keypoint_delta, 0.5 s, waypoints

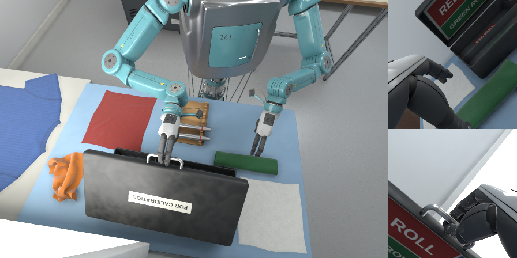R -63 556 186, -15 58 -80, -11 -82 -57, 0, tips 14 46 122, 20 52 124, 4 49 122. L 266 707 318, -6 98 -20, 28 21 94, 96, tips 15 12 123, 21 -105 125, 4 -106 125. Base. Camera 1683, 3 89 46, 100 -3 0

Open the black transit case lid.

R499491494500500499500500499t505525486i500479489m500494497 L500500501t500500500i500498500m500500500 B500500500
